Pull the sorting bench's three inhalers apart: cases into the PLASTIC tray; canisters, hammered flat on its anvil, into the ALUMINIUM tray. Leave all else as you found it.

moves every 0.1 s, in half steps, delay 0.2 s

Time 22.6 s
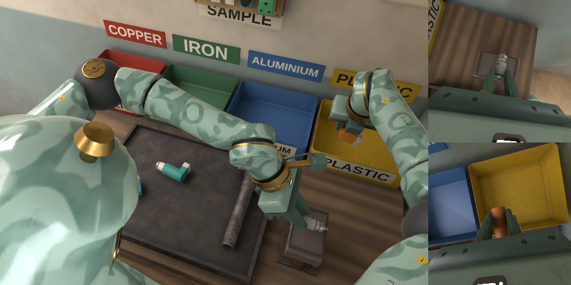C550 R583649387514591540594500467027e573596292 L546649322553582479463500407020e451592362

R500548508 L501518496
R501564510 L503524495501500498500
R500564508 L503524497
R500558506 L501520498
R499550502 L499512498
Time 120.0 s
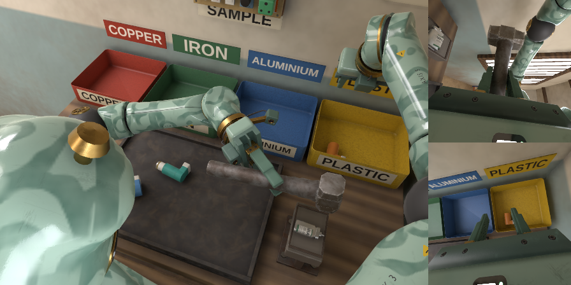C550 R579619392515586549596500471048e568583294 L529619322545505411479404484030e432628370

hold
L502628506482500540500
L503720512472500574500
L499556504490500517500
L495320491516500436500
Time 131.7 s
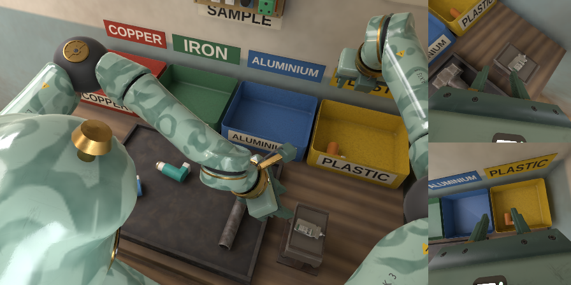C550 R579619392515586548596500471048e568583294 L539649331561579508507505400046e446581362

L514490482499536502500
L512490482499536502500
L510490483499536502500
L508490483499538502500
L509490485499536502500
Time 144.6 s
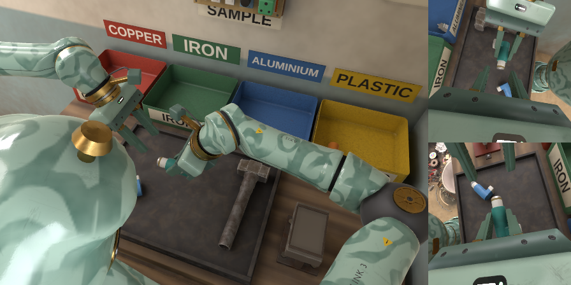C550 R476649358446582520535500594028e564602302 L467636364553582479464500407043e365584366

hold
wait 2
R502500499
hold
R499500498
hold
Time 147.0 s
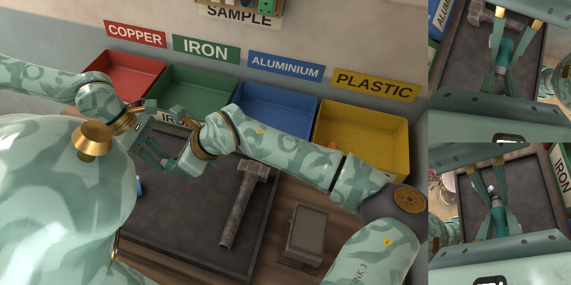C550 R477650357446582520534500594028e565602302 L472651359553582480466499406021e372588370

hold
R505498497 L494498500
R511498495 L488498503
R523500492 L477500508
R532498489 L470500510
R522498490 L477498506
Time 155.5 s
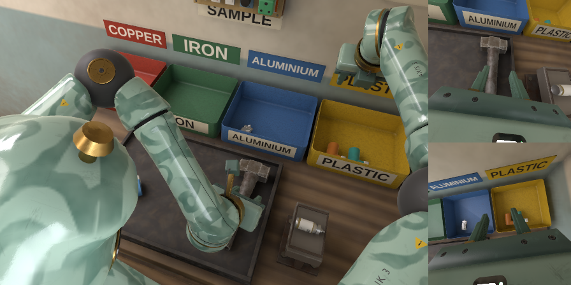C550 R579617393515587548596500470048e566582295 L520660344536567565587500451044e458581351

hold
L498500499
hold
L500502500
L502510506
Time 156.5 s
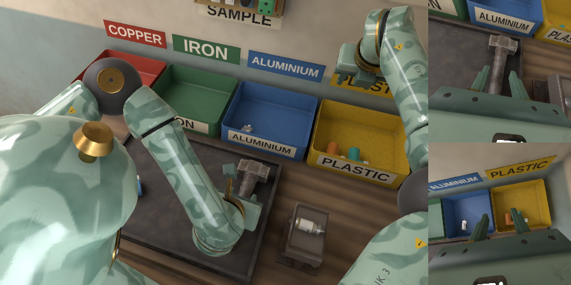C550 R579617393515587548596500470048e566582295 L518665347530567568592500460044e461585351

L506522515
L503512510
L501506504
hold
hold
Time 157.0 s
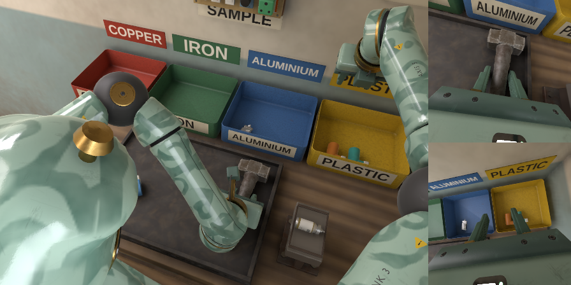C550 R579617393515587548596500470048e566582295 L520674352529566569592500461039e462592352

L499500498500500500461
hold
hold
L498500501
hold
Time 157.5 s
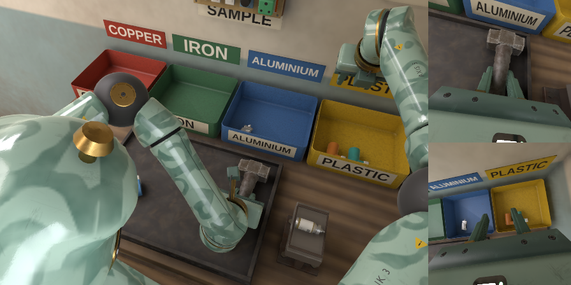C550 R579617393515587548596500470048e566582295 L521674352529566569592500461030e462592352

hold
L498478499498502501500
L499456498496504499500
L509434494492512492500
L510424485486522487500
L511436487484526486500
L512454493486528485500e442488540
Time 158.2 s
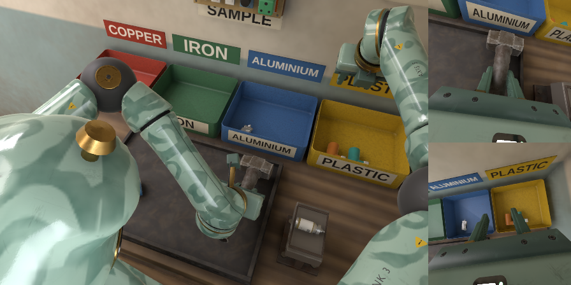C550 R579617393515587548596500471048e566582295 L521665351535571561589495454030e457587356

L511466495486530487500e444500538
L511470493486530487500e445508535
L506472492484528488500e447518533
L504474493484528488500e444520531
L502472493482528488500e445518527
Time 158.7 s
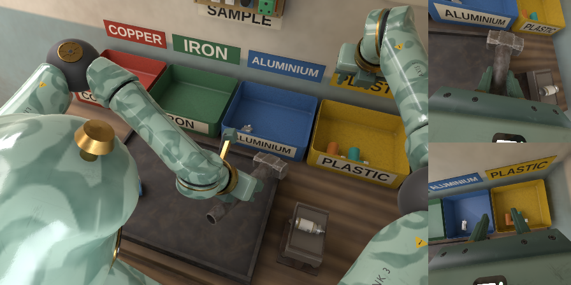C550 R579618393515587548596500471048e566582295 L524657349556576534572476434030e440586368

L499474490482528488500e450518522
L499472488480526487500e451518519
L497470488478526487500e453518517
L497472488478524489500e462514512
L498468486478524487500e469512508
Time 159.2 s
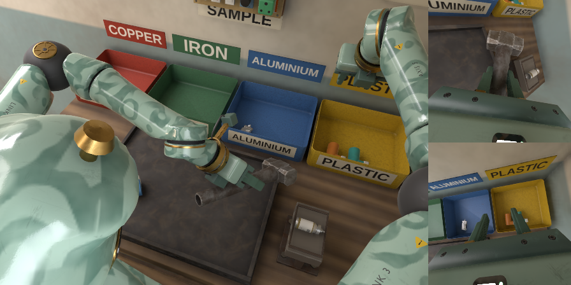C550 R579618393515587548596500471048e566582295 L525652346567575501550456425030e425591375

L498468484478522487500e473518507
L498468486478520487500e477530508
L500468485478518487500e483540507
L502468483476520488500e487552506
L503464479474522486500e495558503
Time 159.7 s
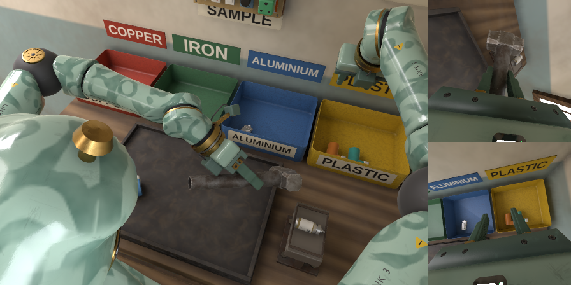C550 R579618393515587548596500470048e566582295 L524646342568566469529436429030e417597378

L503464479472520487500e500558500
L506460478472520487500
L507458473472520487500
L509456471472520487500
L511452472472518487500
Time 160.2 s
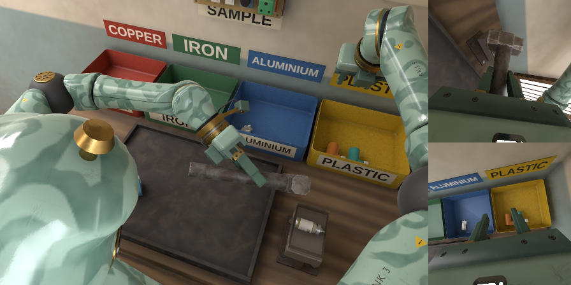C550 R579618393515587548596500470048e566582295 L525637336563548439509418444030e417611378

L517448471472518487500
L520442468469518485500
L522436465469518484500
L522434465471518483500
L518446474478514487500
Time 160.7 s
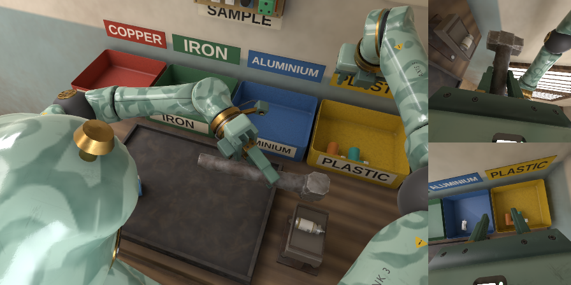C550 R579618393515587548596500470048e566582295 L530624328553522418492405469030e427621374

L510462483483510490500
L502478491489504490500
hold
L498494499
hold
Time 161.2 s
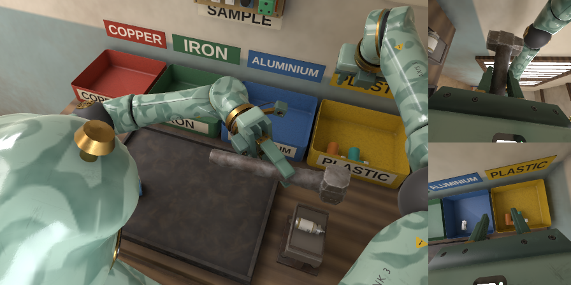C550 R579618393515587548596500470048e566582295 L533614324546505411482403485030e436624370

L499494496497498497500
L497494490495492495500
L497518488492488500500
L502634499481490538500
L505714511472496567500
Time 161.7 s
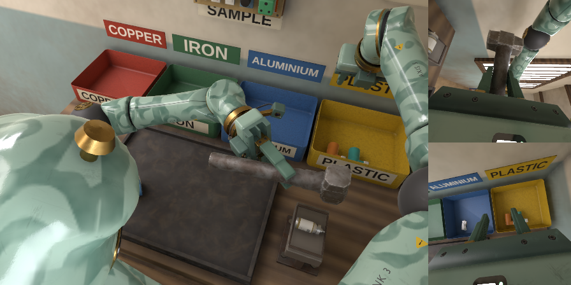C550 R579618393515587548596500470048e566582295 L533615323550503413482403486030e435626370

L501544502493500512500
L494314485518502437500
L489310482524500442500
L489428489
hold
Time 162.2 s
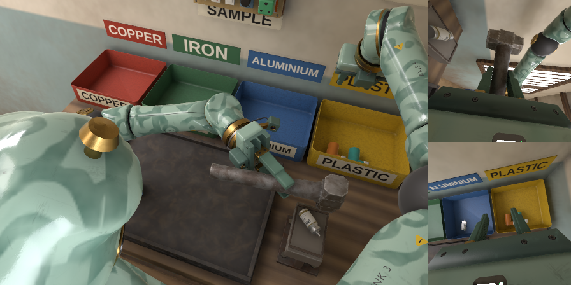C550 R579617394515587548596500470048e566582295 L534617322552503415484402487030e433630369

hold
hold
hold
L497492495
L497492495498500494500
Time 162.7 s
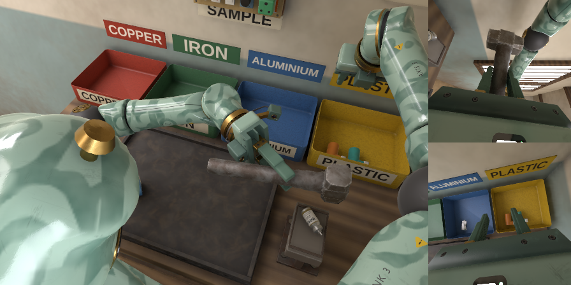C550 R579617393515587548596500470048e566582295 L533614322552502415482403486030e433628370

R498498499 L497492495
hold
hold
hold
L495502505503496497500
L489510513510492499500
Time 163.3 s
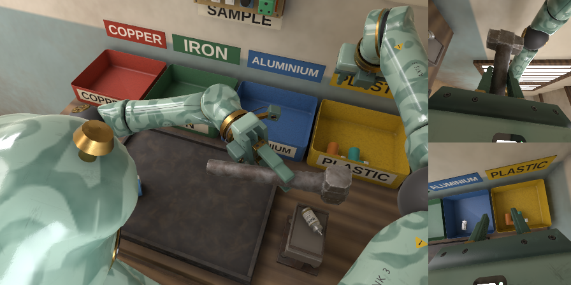C550 R579618393515587548596500470048e566582295 L533614321552502415481403486030e433628370

L477522523519488503500
L469532531526486505500
L466534534530486504500
L467534532530488504500
L470536529532488504500
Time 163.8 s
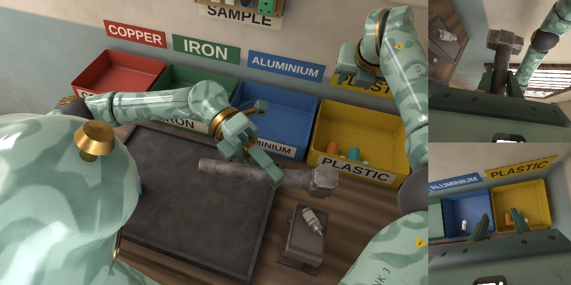C550 R579618393515587548596500471048e566582295 L529620326559517421488405470030e425623374

L476536525532488502500e462456514
L478536520532488502500e470454510
L480536520532486502500e472458505
L482532517532484502500e482458503
L484532517530484502500e486454502
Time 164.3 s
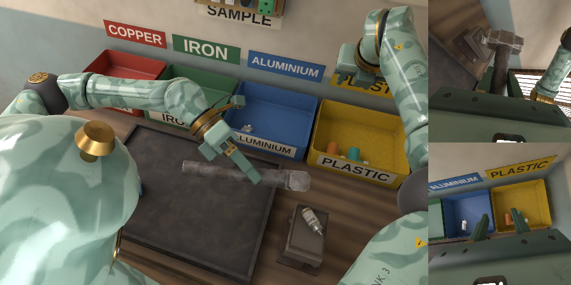C550 R579618393515587548596500471048e566582295 L522632334565545439501419441030e413611378

L489528513527484501500e497448497
L493524512527482501500e504444493
L494518510523484502500e510450491
L496516507521484501500e516466491
L498514509519480501500e519478493
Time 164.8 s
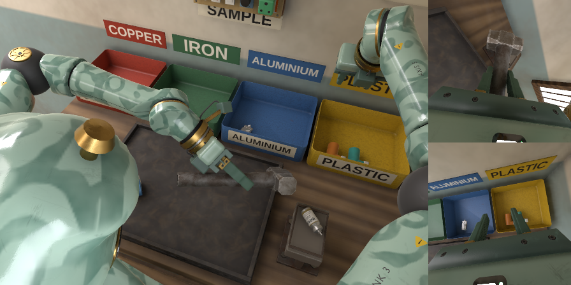C550 R579618394515587547596500470048e566582295 L519642339570563467517440422030e411595378

L501514510519478501500e527488491
L505512509519476501500e531494492
L506512509517472502500e537502492
L506514509517470502500e548502487
L509510510517468502500e552496484
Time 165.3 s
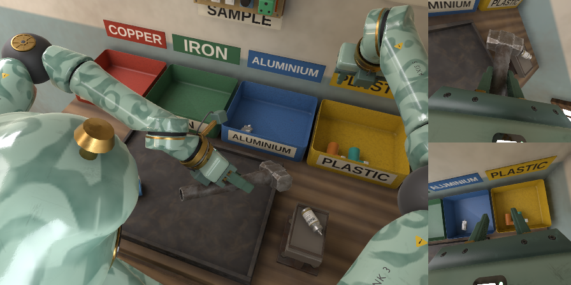C550 R579617393515587548596500470048e566582295 L519648343571571495537457418030e417588376

L508510508515468502500e555496481
L508512508515468502500
L507514511515470502500
L505514509515468502500
L504516507516468504500
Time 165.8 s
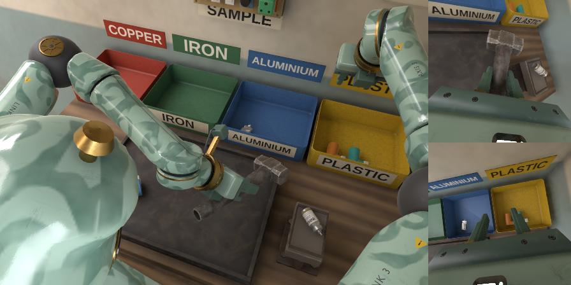C550 R579618393515587548596500470048e566582295 L521654345563573527564471428030e432587371

L502518508518470506500
L497522511520472507500
L493526514523474508500
L489534513523476508500
L489538511520480507500
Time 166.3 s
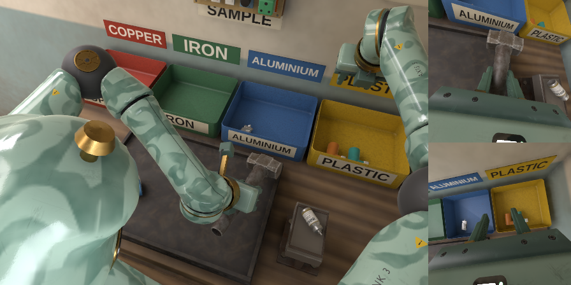C550 R579618393515587548596500470048e566582295 L522661349546570554584485447030e449586362

L491534506516488506500e542516462
L494528502511494503500
L496520499
L496516499507500502510
L498506501
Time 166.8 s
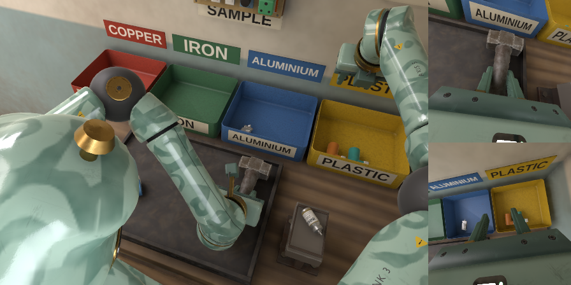C550 R579618393515587548596500470048e566582295 L521671352532565569592498460030e461590353

hold
hold
L498500499500500500500
hold
L499498498
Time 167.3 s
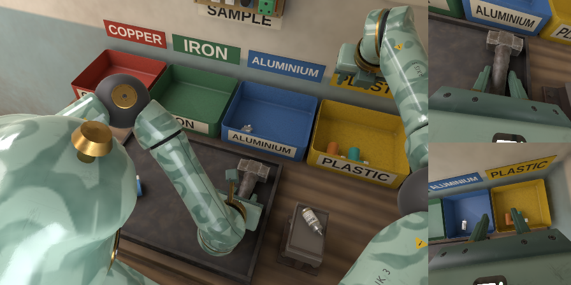C550 R579617393515587548596500470048e566582295 L521673352531563571591500460040e462592351

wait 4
L500500500
L501502504
hold
hold
hold
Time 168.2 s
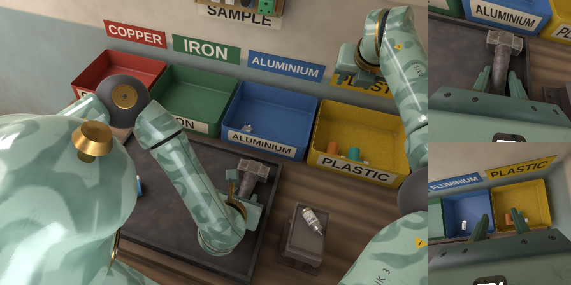C550 R579617393515587548596500470048e566582295 L521674352531563571591500460040e462592351

hold
L498484494
L496464486500502500500
L502448477501514502500
L509442473501526504500
L519454476500532508500
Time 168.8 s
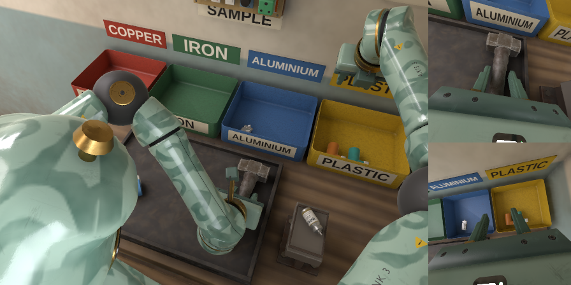C550 R579618393515587548596500470048e566582295 L520670351532563571591500459040e461590352

L524468483497534511500
L527478486497534513500
L526482489497534513500
L526484489495534514500
L526484487495536512500
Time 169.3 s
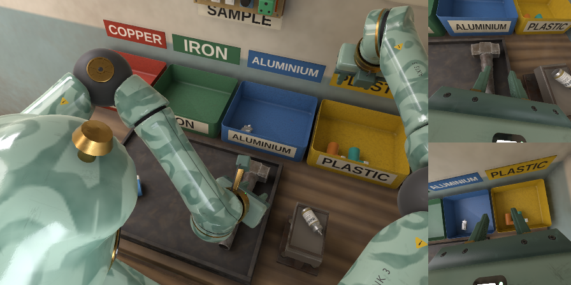C550 R579618393515587548596500470048e566582295 L526660346545568558575507434040e456582354

L524486488494534510500
L524486488494534510500
L524486488494536510500
L524484488496536509500e484494510
L521486486496536509500
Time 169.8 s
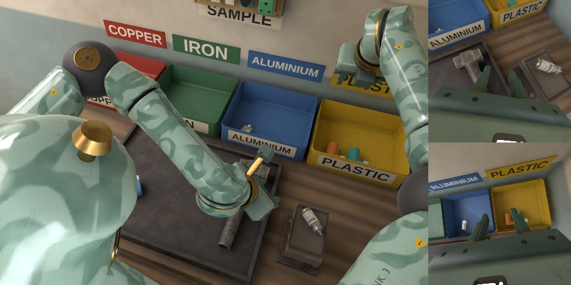C550 R579617393515587548596500470048e566582295 L533656342553576539549510413040e451581359

L519486487496536507500
L519486487495536505500
L519486487495536505500
L519486485497536505500
L517486485497536503500
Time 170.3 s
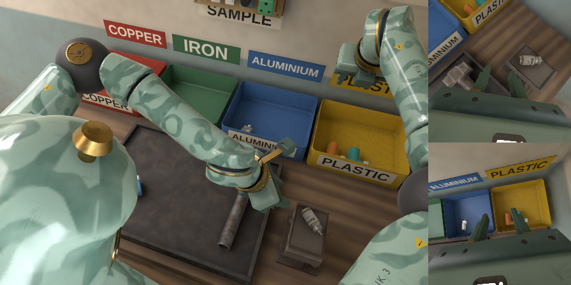C550 R579617393515587548596500470048e566582295 L539652339556581517516509402040e447582361

L515488486497536503500
L517490485497538503500
L516490483498538501500
L514490484498538501500
L512490484498538501500
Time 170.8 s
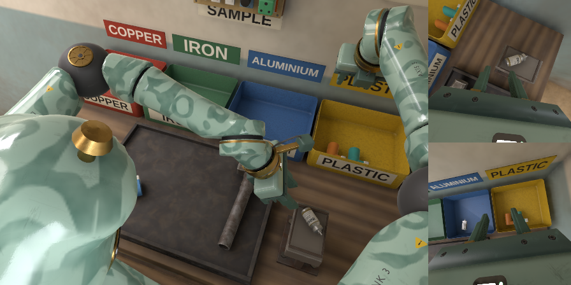C550 R578617393515587548596500470048e566582295 L544649335555583494481506402040e447586363

L510492485498536501500
L510492485496538501500
L511492487496538499500
L509492487498536499500
L507492488498536499500
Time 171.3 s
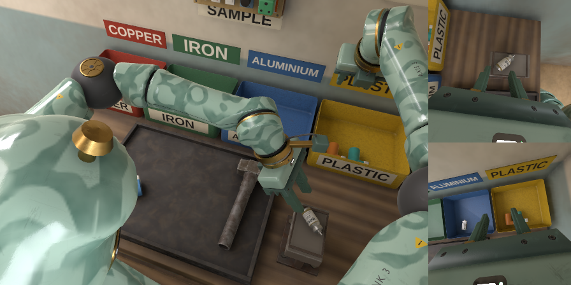C550 R579617393515587548596500470048e566582295 L548646331548583473448503414040e450592363

L507492488498538499500
L507492488498538501500
L507490488498538501500
L507490488498536501500
L506494492500528500500
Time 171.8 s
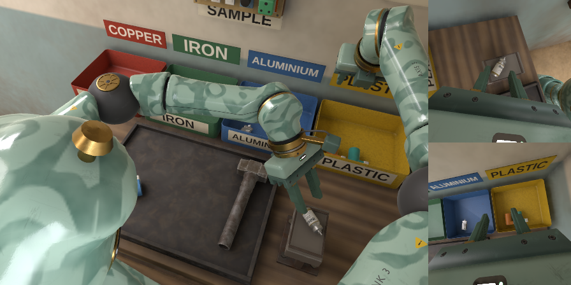C550 R579617393515587548596500470048e566582295 L550644328536582456422501437040e457597357

L505496495500520500500
L501496498
L499498498
hold
hold
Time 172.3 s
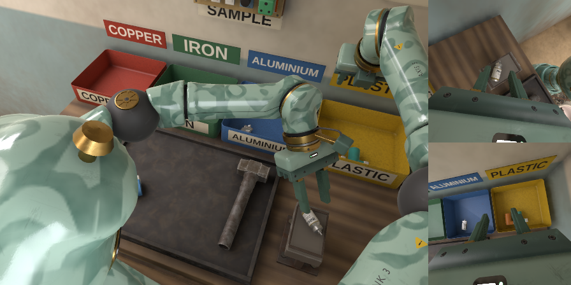C550 R579617393515587548596500470048e566582295 L552643326525582448410499457040e466598349

L499510498
L501524498502502499496
L503540497
L505550497
L505544495
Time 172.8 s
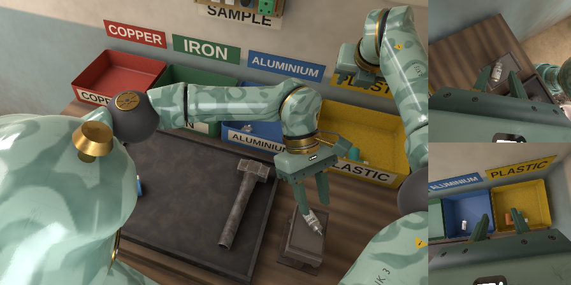C550 R579617393515587548596500470048e566582295 L552645326524582448410500457036e466599348

L504532491
L502520491
L501510496
L499504498
hold
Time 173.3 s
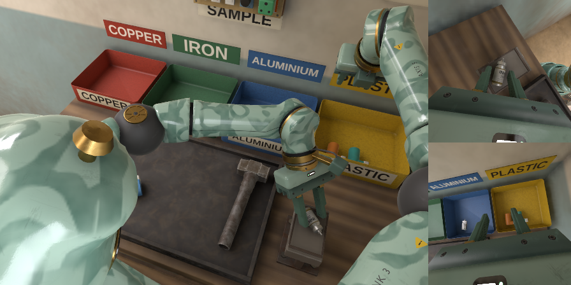C550 R579617393515587548596500470048e566582295 L553656324524582448409500457036e467605347

hold
L499498498500498500464
hold
hold
hold
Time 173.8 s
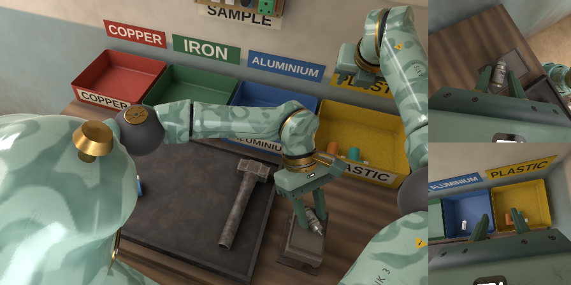C550 R579617393515587548596500470048e566582295 L553656324525582448410500457024e467606347

hold
hold
L498492499502496499500
L498484499502490499500
L497484497500478500500
L498488492499466498500
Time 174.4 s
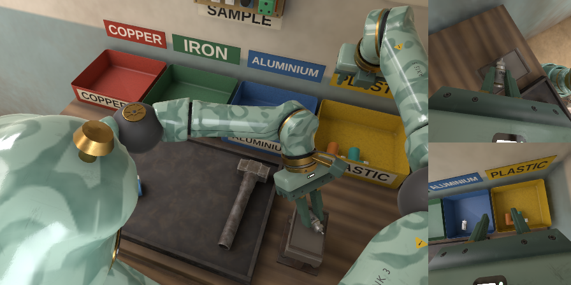C550 R579617393515587548596500470048e566582295 L553655324526582450411500455021e466605348

L495492491499462498500
L494496491498462501500
L495498491498462501500
L496498493500462500500
L494500493500462500500
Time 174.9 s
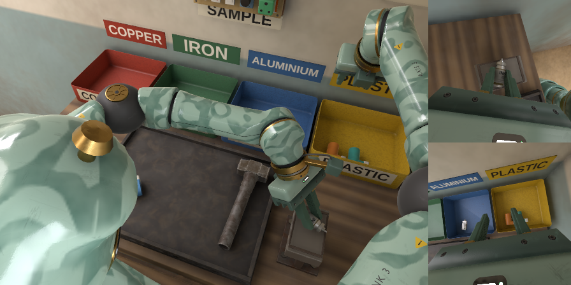C550 R578617393515587548596500471048e566582295 L552653322541582460430500429021e459602357

L494500493500462500500
L494506493500464500500
L494512493500468500500
L497512495498482501500
L499508498500492500510
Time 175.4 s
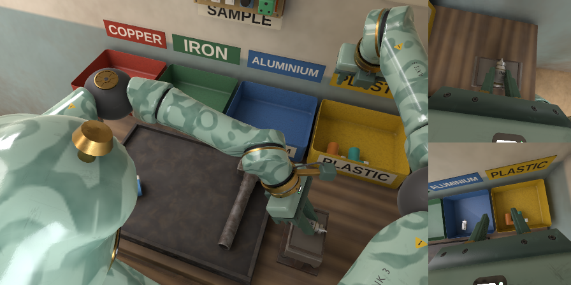C550 R579617393515587548596500470048e566582295 L551654321553582477458501409021e455595359

L500504500
L498500499501500502500
hold
L500498500
L500500500
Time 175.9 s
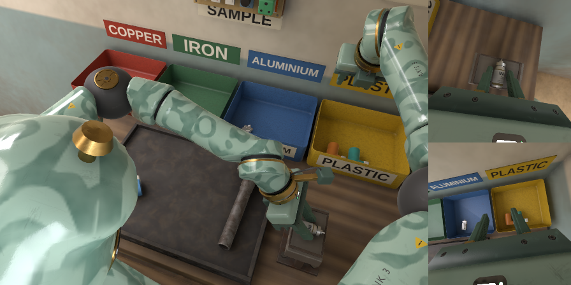C550 R579617393515587548596500470048e566582295 L550656320553582480463501407031e455594359

hold
hold
hold
L498484499
L496472501499496498500
L490468509501484496500
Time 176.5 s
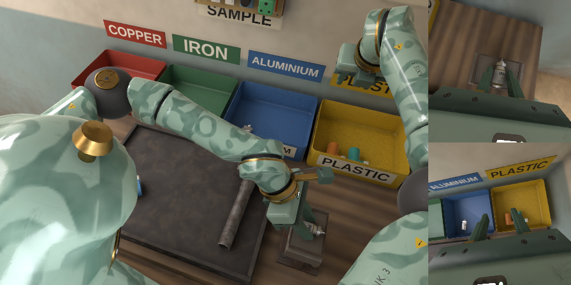C550 R579617393515587548596500470048e566582295 L551656320553582480463500407031e456594358

L483472515501474496503e482454503
L479484522501468496500
L476496527501466496500
L473502532500466494500
L468504533500464494503
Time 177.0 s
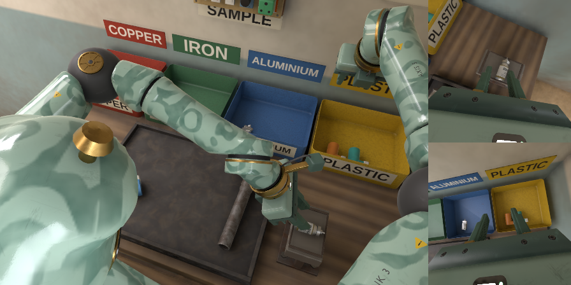C550 R579617393515587548596500471048e566582295 L547650324559580492483502401034e452585359

L465506530500464494500
L466508528502464493500
L467510523502466493500
L466510521504466493503
L470510518504464493500
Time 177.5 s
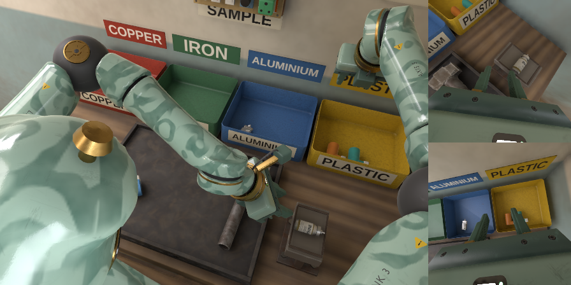C550 R579617393515587548596500471048e566582295 L538652333563576513516503401037e447581362

L473510514505464495500
L474510513505464497500
L476510512505464497500
L478510510503466497500e528490472
L478510510503466497503
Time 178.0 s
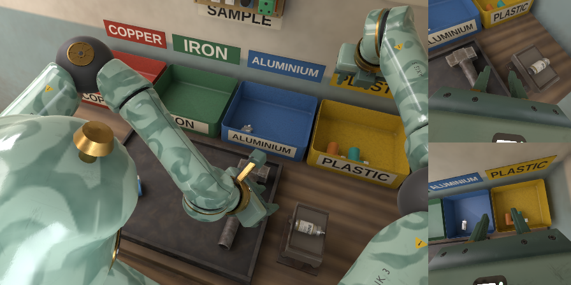C550 R579617393515587548596500470048e566582295 L530655338559572537548505413040e449580360

L478508510503464497500
L478508510503464497500
L476510511501464496500
L474510511500464494500
L474510513500466494500
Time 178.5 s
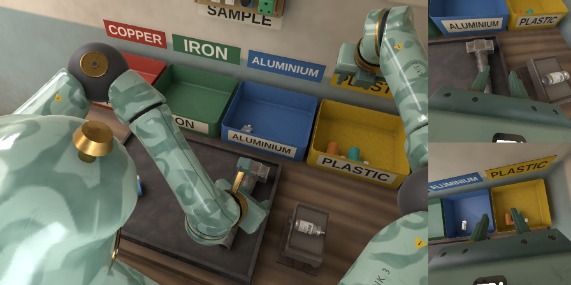C550 R579617393515587548596500470048e566582295 L524658341546569557574505434043e456579353

L474510513500468494503
L478508510499474496500
L483504507499480496500
hold
L496500499
